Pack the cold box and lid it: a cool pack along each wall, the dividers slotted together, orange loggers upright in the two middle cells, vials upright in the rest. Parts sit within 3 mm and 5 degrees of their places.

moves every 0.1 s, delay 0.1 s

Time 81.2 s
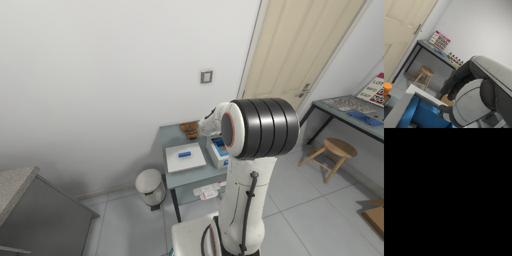C541 R579640394547588513585452523019t522546677i534588678m509586678r486557594l470555585e529536293

R466501529490480510500t500506498i500497499m500496498r500500499l500501499
R462502532490479511500t500501500i500498500m501500500r500501500l500501500
R462501533491478511500t500504499i500498500m500498500r500500499l500500499
R462501533491478511500t501509498i499496499m500496499r500501496l501500497
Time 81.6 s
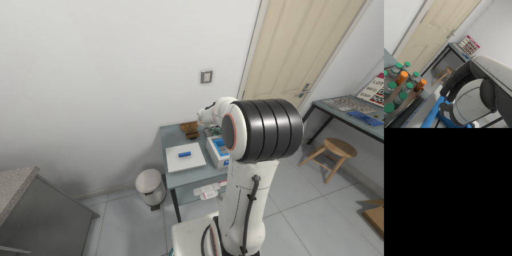C541 R561642409528596509577472557013t522550676i534585678m509583678r486557593l469556584e529536292

R463502533490479511500t501517495i499492498m499492497r500500496l501501496
R462502534490479512500t500497501i500500501m500502500r500500502l501500501
R462502534492478511500t499491503m500505502r500500503l500500503
R462502533494478510500l500500503
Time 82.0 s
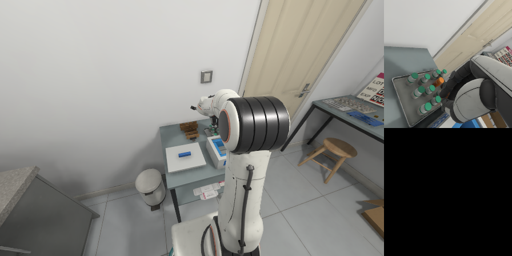C541 R546643421513599501561491579002t522557674i533581677m509580676r486557592l470556583e529537297

R461503532498478507500r500500501l500500501
R460502532503478504500
R461503530506478503500t500499500
R461503529507478503500
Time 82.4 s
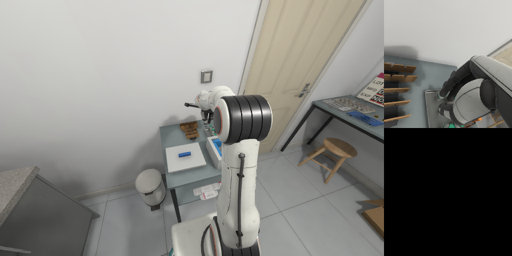C541 R526645437506600502529496596013t521549677i533584678m509584678r486557594l470556585e528542308

R460503530507478503500
R461503530506478503500
R465503528506480503500
R469503525506482503500
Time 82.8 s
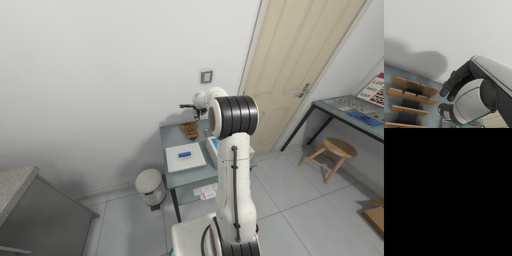C541 R510646451502599511497489599014t521549677i533584678m509584678r486557594l470556585e526547316

R472505522505484503500
R475509520505485503500
R479514516504487503500
R488519509
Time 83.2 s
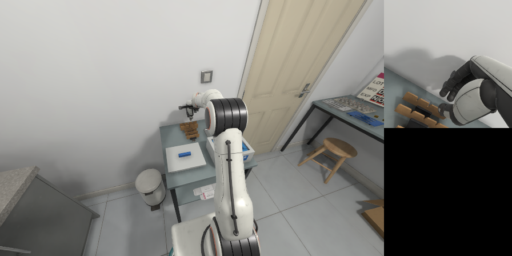C541 R498650460497599516475484595014t521549677i533584678m509584678r486557594l470556585e525553324

R495518503
R498510499
hold
R500499499
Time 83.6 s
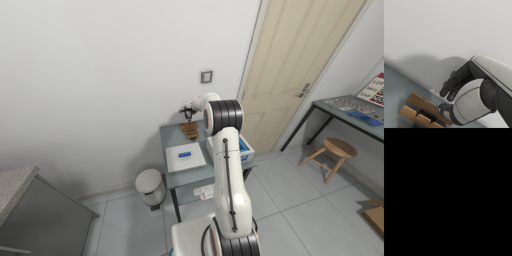C541 R497655461495598517474483595014t521549677i533584678m509584678r486557594l470556585e525555326

hold
R500500499499500500500
R499500498497499499500
R499500498494499498500
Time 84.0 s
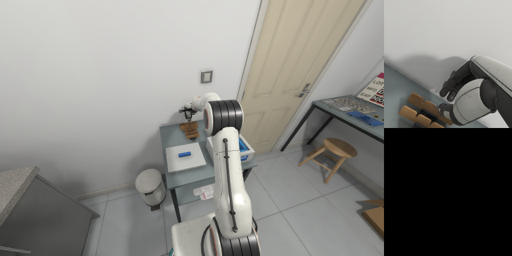C541 R497655461496599515474485595014t521549677i533584678m509584678r486557594l470556585e524556327

R499500498493500498500
R500505498494501498500
R500516498
R501521498t500505500i500494500m500495500
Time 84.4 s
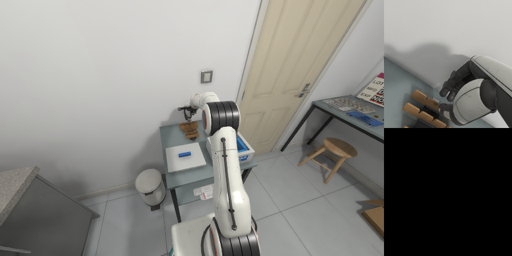C541 R497659460498600506474493596014t521549677i533584678m509584678r486557594l470556585e524558330

R501516498
R501506499t500505500i500493500m500494500
Rt500505500i500493500m500494500
Rt500505500m500495500
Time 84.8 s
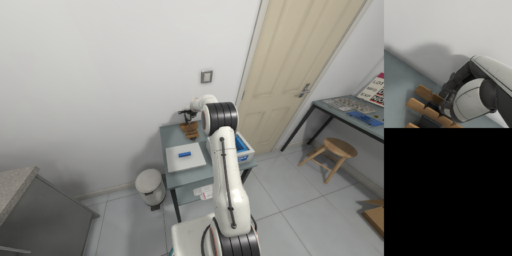C541 R497663460498600507474493596003t522554677i534577679m509578678r486557594l470556585e523560331

Rt500501500i500497499m500499500
R500500499t500505498i499496498m500499498r500500499l500500499
Rt501510496i498494497m500497497r500500496l501500496
Rt501514495i498493497m500495497
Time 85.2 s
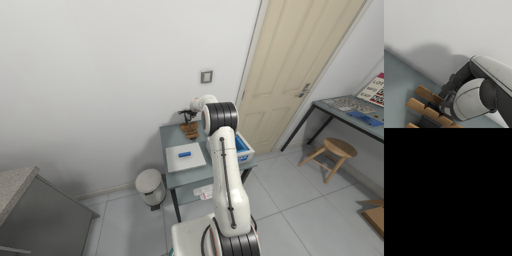C541 R497663460498600507474493596000t521555677i534575679m509576678r486557593l470556584e523560331

R500497499t501512496r500500496l501501496
R500492499t501512496i498492497m499495498r500500496l501501496
R501486499r500500496
R501480499r500501496l500501497
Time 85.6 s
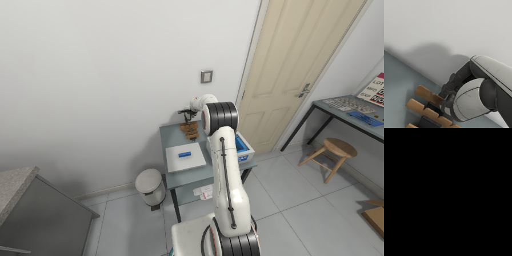C541 R496662460498600507474493596000t521556676i534575678m509576677r486557588l470557579e523559331

R503474497501498500500r500501496l500501497
R509469490502497501500
R518468480502496502500r499501496l500501497
R529476470503496502500
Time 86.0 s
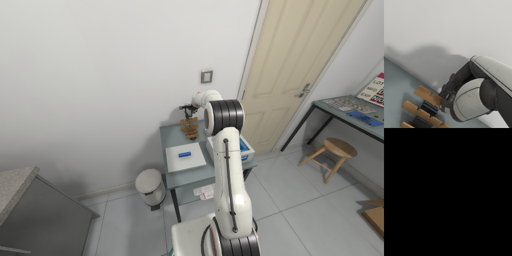C541 R500649456497600509470490595000t521556676i534575678m509576678r486558583l470558575e526552323

R536486463503496502500
R538490460502495501500r500502498l500501498
R539490460502495501500
R538490460502496502500
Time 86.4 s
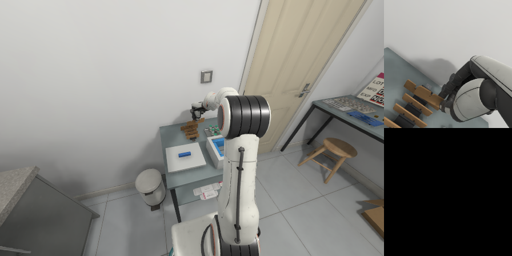C541 R513643442495599514465485592000t521556676i534575678m509576678r486559580l469559573e531544312

R539491460501496502500
R538491460501495501500
R538491460502495501500
R538490460502496501500
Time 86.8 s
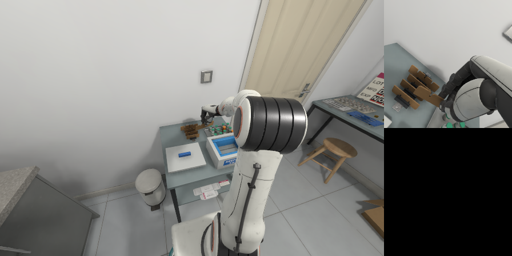C541 R529639425492598518460480589000t521556676i534575678m509576678r486560580l469559572e536537297

R539490459501496501500
R538491460501495501500
R538491460501495501500
R538491460501496502500
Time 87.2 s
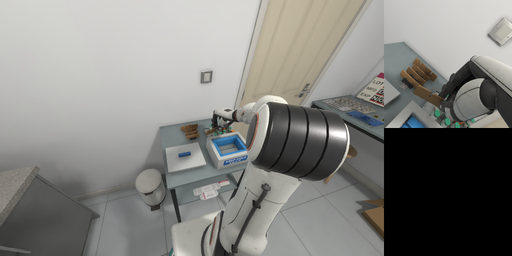C541 R545635408489597523454475585000t521556676i534575678m509576678r486560580l469559572e537534284

R536493462501496502500
R535498464501495501500
R529505470500495501500
R517515483500496501500
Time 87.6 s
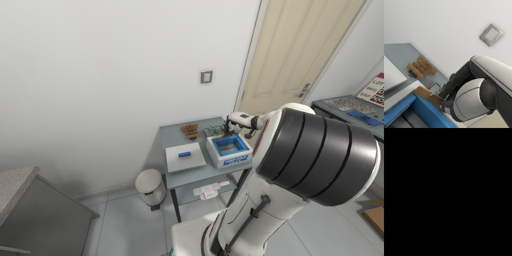C541 R560632393485595526450470581000t521556676i534575678m509576678r486560580l469559572e538533277

R507519493
R502512498499499500500
hold
hold
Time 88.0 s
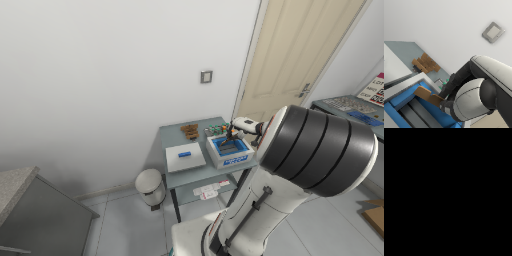C541 R563638390484595526448469580000t521556676i534575678m509576678r486560580l469559572e541534280

hold
R501501499499502500500
R503504499498505500500
R503513499499505500500
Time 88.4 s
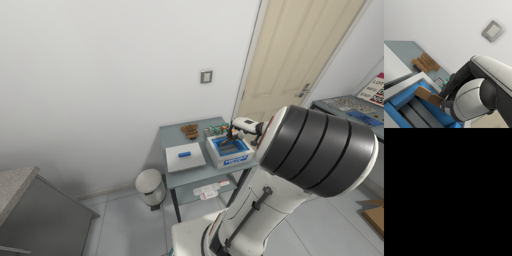C541 R564639389484596525451471582000t521556676i534575678m509576678r486560580l469559572e540534280

R500521499500505500500
R499524500500510500500
R498524499500515500500
R497523498500517499500
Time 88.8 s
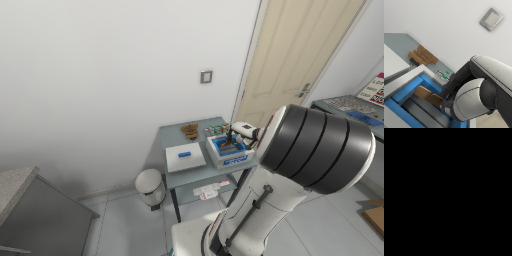C541 R564649390487596526463471588000t521556676i534575678m509576678r486560580l469559572e540534280

R498522498500517499500
R498515498501512499500
R499509498501506499500
hold
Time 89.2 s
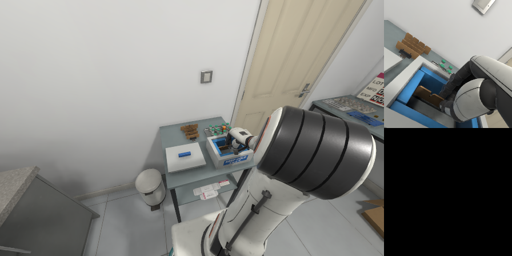C541 R563656389493596529479471593000t521556676i534575678m509576678r486560580l469559572e539533279

hold
hold
R500501499
R499502499
R499502499
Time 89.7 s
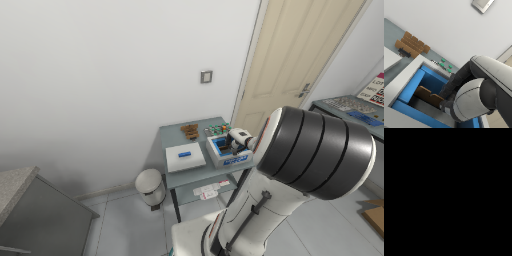C541 R563656389493596529479471593000t521556676i534575678m509576678r486560580l469559572e539533279

R499503499
R500504499
R500505500
R500503500
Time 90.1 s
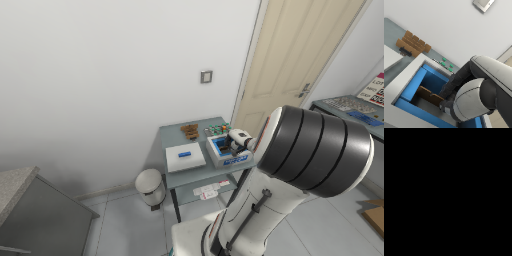C541 R563658389493596529479471593000t521556676i534575678m509576678r486560580l469559572e539533280

Rt503512496r499501499
hold
hold
Rt501506498i499496499m500497499
Rt499500500i500499500m500499500r501500500
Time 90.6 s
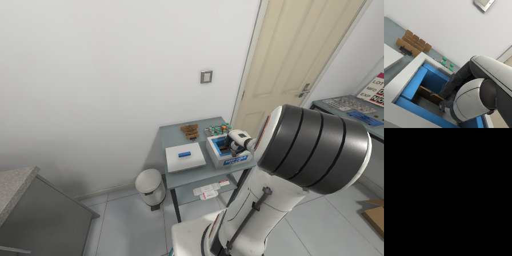C541 R563659389493596529479470593000t521556676i534575678m509576678r485561579l469560572e540534281

Rt500499500i500501500m500501500
Rt500499500i500502500m500502500
Rt500499500i500503500m500503500
Rt500498500i500503500m500503500
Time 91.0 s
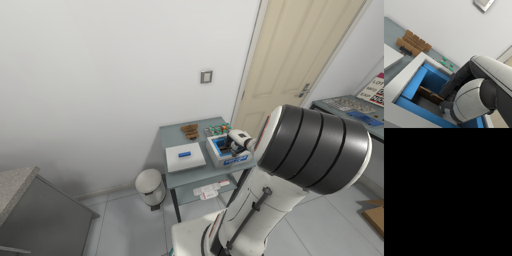C541 R563659389493596529479471593003t521553677i534577679m509578678r487561579l469560572e540534281

Rt500495500i500507500m500504500r499498505l501498505
Rt500497500m500504500l500498504
Rr500496506l501497508
Ri500501500r500499507l500499505
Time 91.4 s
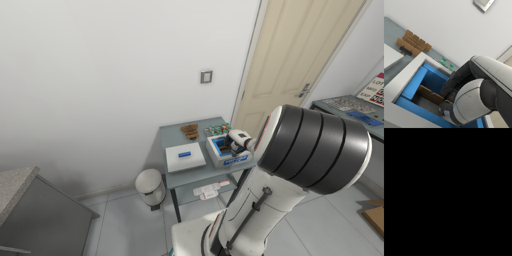C541 R563659389493596529479471593012t521550677i534583679m509582678r486559584l469558576e540534281

R500498499501500500500l501500505
R501495498503500500500r500500506l500500504
R501495498506500502500r500500503
R499497501510500503500r500500503
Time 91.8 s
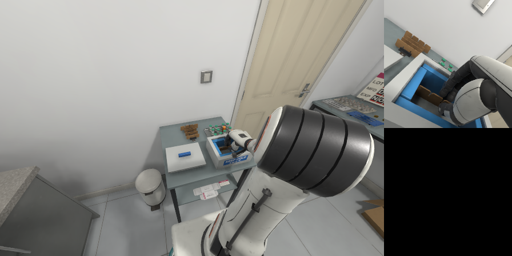C541 R563657389492594533480466592012t521550677i534583679m509583678r486557592l469556583e540533280

R499499503512500504500l501499501
R500499503512500504500l501499501
R499496502506500502500r500500501
R498488503495500499500
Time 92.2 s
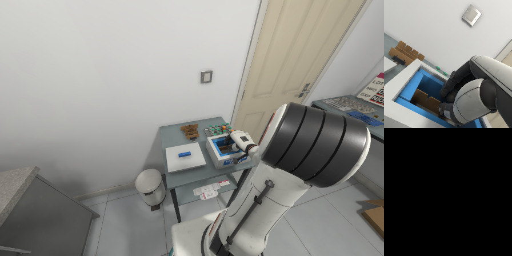C541 R563656391488588546481452586012t521550677i534583679m509583678r486557593l470555584e543534283

R498485503491500498500
R500491501495500498500
hold
hold
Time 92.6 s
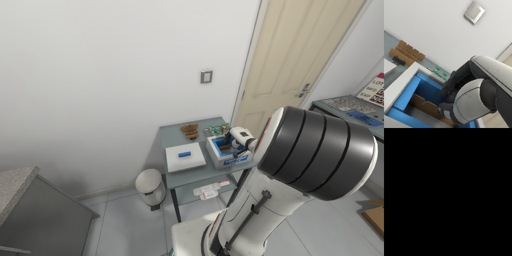C541 R563652391490592539480460589012t521550677i534583679m509583678r486557594l470555584e539533279

hold
hold
hold
hold
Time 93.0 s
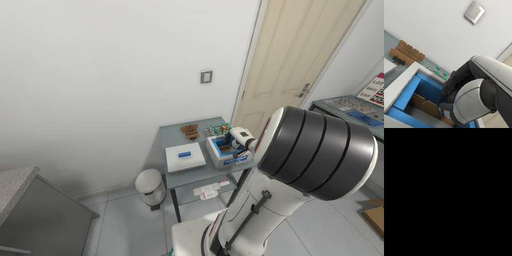C541 R563652391490591539480460589012t521550677i534583679m509583678r486557594l470555584e539533279

hold
hold
hold
hold
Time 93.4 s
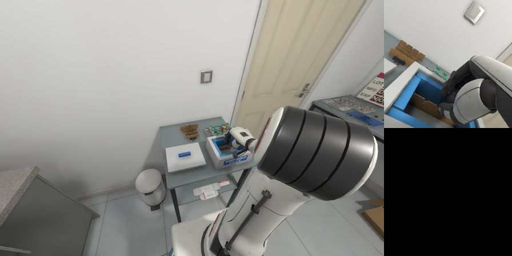C541 R563652391490591539480460589012t521550677i534583679m509583678r486557594l470555584e539533279

hold
hold
hold
hold
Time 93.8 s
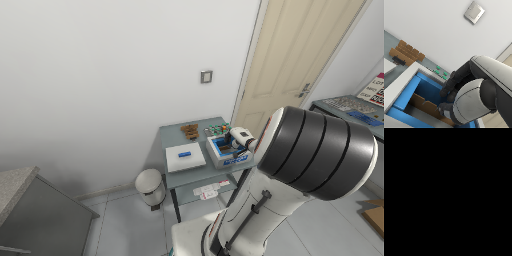C541 R563652391490591539480460589012t521550677i534583679m509583678r486557594l470555584e539533279

hold
R500487499
R498475501499500500500t500499500i500501499m500501500
R487473511497499499500
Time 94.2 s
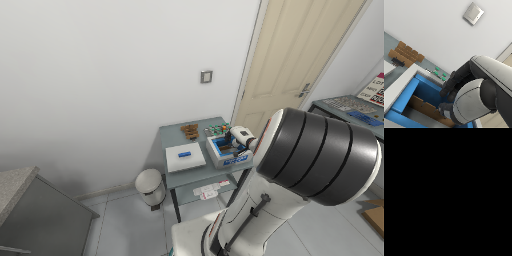C541 R563649391490591539480459589012t521550677i534583679m509583678r486557594l470555584e538533277

R475478523494499498500i500501500
R466487533494499498500
R462494538494499498500
R460499538494499499500
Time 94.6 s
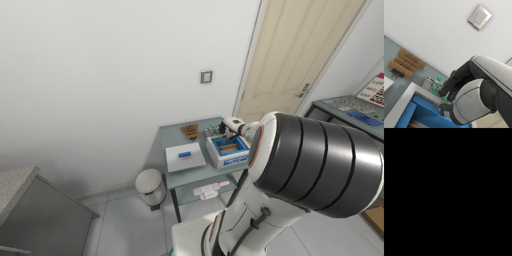C541 R552642402492595531478468592014t521549677i534584678m509584678r486557594l470555584e534533274

R459499538495500499500
R459499538496500498500
R459499538496499498500
R460498537496499499500
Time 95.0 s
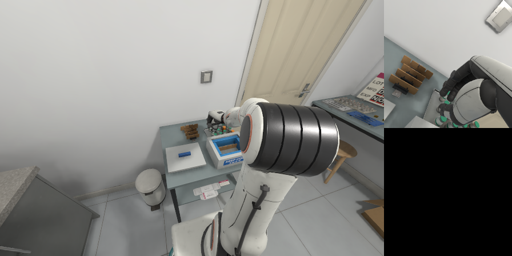C541 R532642421495598521477478595014t521549677i534584678m509584678r486557594l470555584e535535289

R462499536496499499500
R462498536496499499500
R462499535495499499500
R462499535495499499500
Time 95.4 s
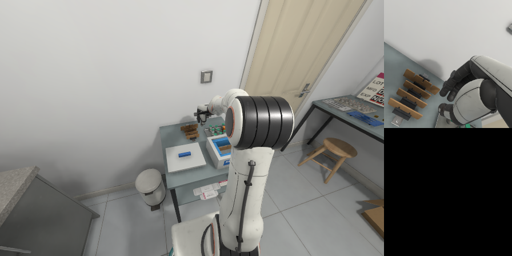C541 R517642436496599513475487596014t521549677i534584678m509584678r486557594l470555584e532540303

R460501538495499498500
R463509535495499498500
R470521528495500498500
R481528518496500499500
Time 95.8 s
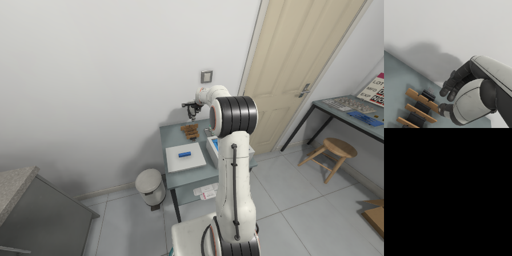C541 R501646451500600503474497596014t521549677i534584678m509584678r486557594l470555584e526550320

R491528508497499500500
R498519501
R500508499500500500500
hold
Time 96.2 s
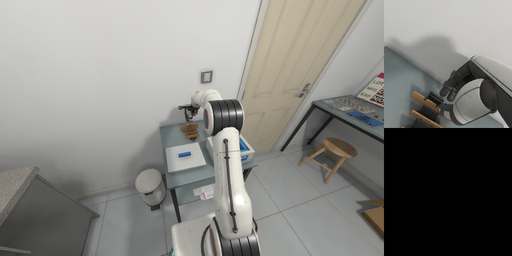C541 R499654453500600500473501596014t521549677i534584678m509584678r486557594l470555584e524554326

R501500499
hold
hold
R500501497
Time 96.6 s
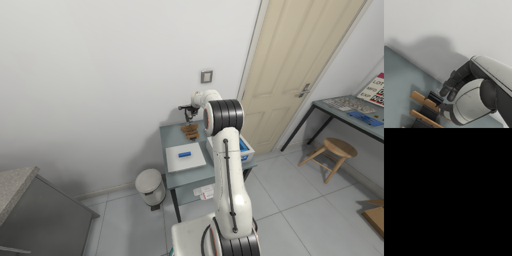C541 R499654453500600500473500596014t521549677i534584678m509584678r486557594l470555584e524554326

R500504495
R500514496
R500522498t500503500i500496500m500497500
R500520499t500505500i500494500m500495500
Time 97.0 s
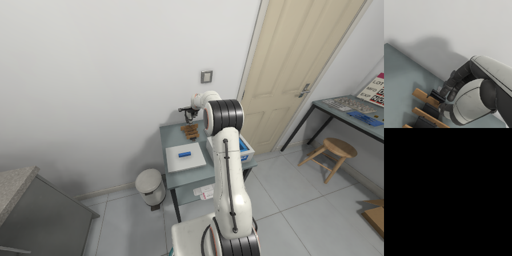C541 R499660452500600500473500596013t521549677i534584678m509584678r486557594l470555584e524555327

R501509499t500505500i500494500m500495500
R501501499t500505500i500494500m500495500
Rt500505500i500494500m500495500
Rt500505500m500495500
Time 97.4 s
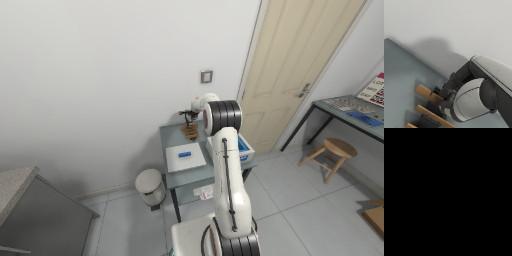C541 R499663452500600500473500596002t521555677i534577679m509578678r486557594l470555584e524556328

Rt501503499i499498499m500499499
Rt501508497i499496498m500498498r500500497l500501498
Rt501513495i498494497m500496497r500500496l501501496
R500498499r500500496
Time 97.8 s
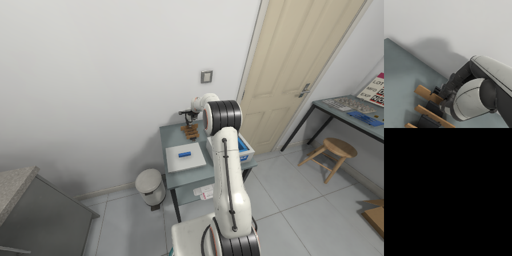C541 R499663452500600500473500596000t521556677i534576679m509577678r486557591l470556582e524556328

R500494499t501513496i498492497m499494498r500500496l501501496
R500488499t501512496r500500496l501501497
R501482499r500500496l501501497
R502477498500499500500r500501496l500501497
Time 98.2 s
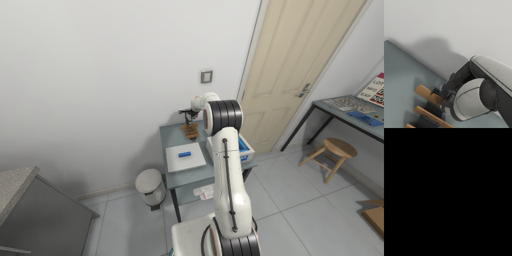C541 R499660452500600500473500596000t521556676i534575678m509576678r486557587l470557578e524555327

R507471493500498500500
R513467486500497500500m500494497r499501496l500501497
R524472475499496500500
R533483467499495500500r499501497l500501497
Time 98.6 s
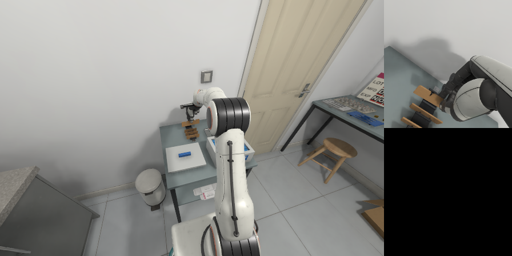C541 R505647446501600500469500595000t521556676i534575678m509576678r486558582l470559574e527548318

R536489463499495500500
R537489462499496500500r500502498
R537490462498496500500
R538490462498496500500
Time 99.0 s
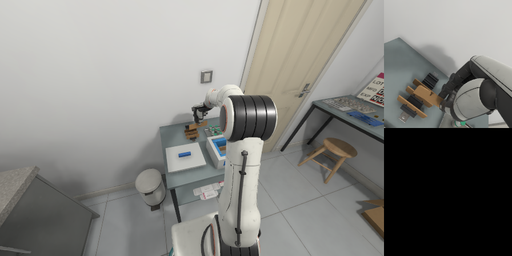C541 R520642430501600500463500593000t521556676i534575678m509576678r486560580l469559573e533540304

R537490462498496499500r500502499
R537490461498495499500
R537490462498495500500
R537490462498496500500
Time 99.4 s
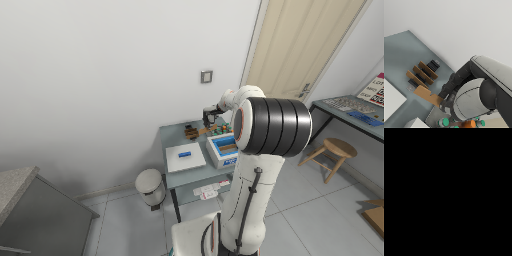C541 R536638414501600500457500590000t521556676i534575678m509576678r486561580l469559572e536536291

R537490461498496499500
R537490461498496499500
R537489462498495499500
R537491463497495499500
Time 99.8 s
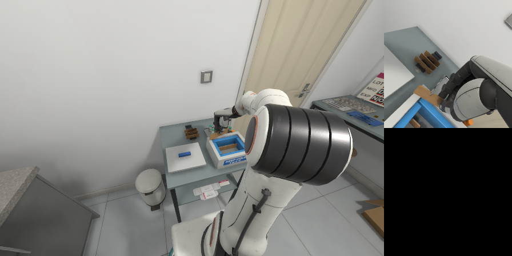C541 R551633397502600500451501587000t521556676i534575678m509576678r486561580l469559572e536533280

R535495465497496499500
R530502469498496500500
R519511480498496500500
R509518490
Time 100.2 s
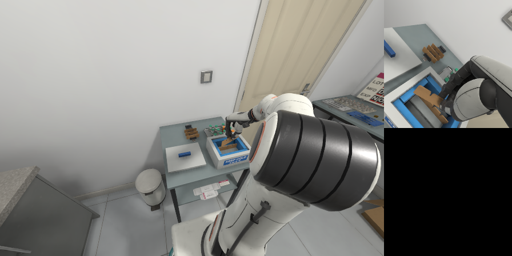C541 R563634385502600499446502584000t521556676i534575678m509576678r486561580l469559572e536533276

R503514497498499499500
hold
hold
hold
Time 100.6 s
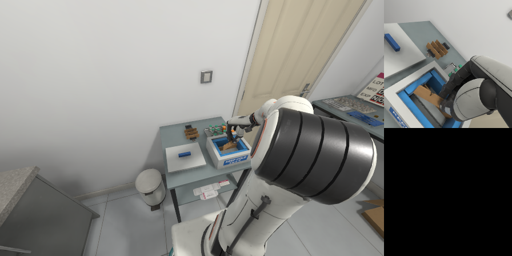C541 R564637384503600498445503584000t521556676i534575678m509576678r486561580l469559572e537533278

R500502501500502499500
R501505503500504498500
R500513502500505499500
R500521500500505500500
